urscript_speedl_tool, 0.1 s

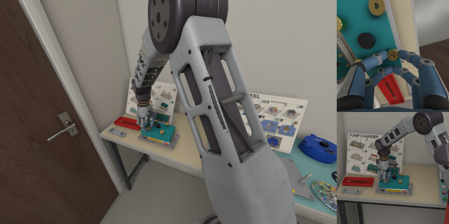R -128 441 525, 0 100 0, -60 0 -80, 19, tips 18 -17 146, 18 18 146, -18 5 143, -18 -7 143. Base. Head -18 33. Camera 541, 0 54 84, 100 0 0

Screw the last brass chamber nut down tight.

speedl(in_tool([0.005, -0.034, 0.004, 0.00, 0.00, 2.06]), a=5)
rq_move(245)
set_thumb([0.000, -0.019, 0.011])
set_index([0.000, 0.021, 0.016])
set_middle([0.000, 0.019, 0.012])
set_ring([0.000, -0.017, 0.012])
set_base([0.000, 0.000, 0.00])
set_head([0.00, 0.00])
